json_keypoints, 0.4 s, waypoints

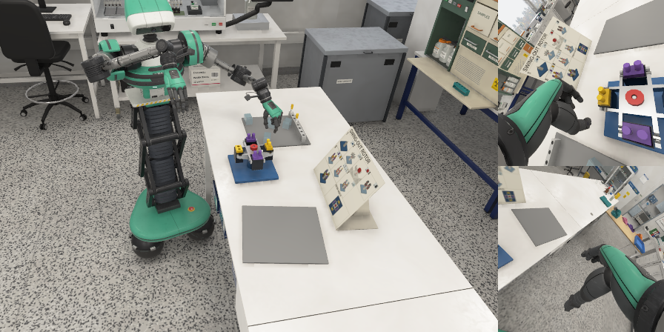R 556 -44 454, 0 0 -100, 100 0 0, 96, tips 15 -12 123, 21 106 124, 4 106 125, -13 107 122, -28 104 102. L 534 418 202, 1 1 -100, -94 -33 -1, 23, tips 15 -21 125, 15 -73 126, 6 -44 74, -10 -40 66, -22 -40 58. Base. Camera 1930 -483 1245, -69 39 -61, 46 89 5
{"right": {"points": [556.1, -43.7, 574.2, 498.4, -43.7, 454.1, 614.4, -43.6, 454.3], "thumb": [14.9, -12.0, 123.1], "index": [21.1, 105.6, 124.2], "middle": [3.9, 106.3, 125.3], "ring": [-12.5, 106.7, 121.6], "little": [-28.2, 104.3, 102.2]}, "left": {"points": [532.9, 416.4, 322.0, 513.7, 410.5, 201.8, 554.0, 424.7, 202.3], "thumb": [14.8, -20.6, 124.5], "index": [15.3, -73.2, 125.6], "middle": [6.5, -43.6, 73.9], "ring": [-10.0, -40.1, 65.8], "little": [-21.6, -39.6, 58.1]}, "base": [0.0, 0.0, 0.000]}

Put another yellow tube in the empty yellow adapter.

{"right": {"points": [555.9, -43.5, 574.3, 498.2, -43.6, 454.2, 614.2, -43.5, 454.5]}, "left": {"points": [438.7, 553.7, 294.1, 419.3, 546.1, 174.0, 458.1, 563.2, 174.1], "thumb": [14.9, -20.6, 124.6], "index": [15.2, -73.1, 125.6], "middle": [6.5, -43.4, 73.7], "little": [-21.0, -39.7, 58.9]}, "base": [-0.1, 0.1, 0.000]}
